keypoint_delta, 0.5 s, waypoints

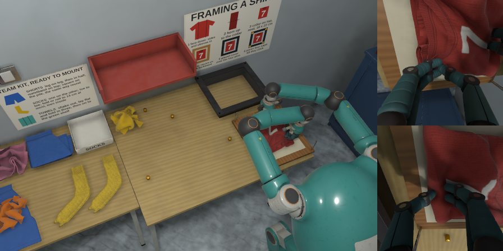R 414 1451 1099, 0 100 -1, 43 -1 -90, 16, tips 0 -17 145, 12 16 147, -12 16 146. L 523 1435 992, -9 98 18, -39 -20 90, 0, tips 0 4 143, 12 -4 146, -12 -3 146. Base. Camera 1491, 1 81 59, 100 -1 0

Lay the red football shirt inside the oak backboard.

R500501501500500498500499498i500501499m500500500 L501518502501499500501499500t500481489i500516491m500516491 B500500500
